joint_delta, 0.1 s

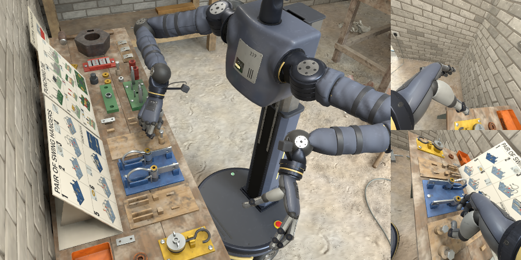R joints 63 49 -82 127 44 -63 46, 440 -85 79, -2 2 -100, 80 59 -1, 18, tips 17 24 107, 17 70 107, 6 43 74, -10 41 66, -21 40 59. L joints 70 105 -76 136 35 -69 156, 447 483 247, 78 -13 -61, -4 -99 15, 96, tips 15 12 123, 21 -106 124, 4 -106 125, -13 -107 122, -28 -104 102. Torso joints 739. Base. Camera 864 797 1025, -41 -60 -69, -84 54 3

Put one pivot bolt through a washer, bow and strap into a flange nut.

R480498496538428432606501t500500500i500500500m500500500r500500500l500500500 L500499500500499500500500 B500500500
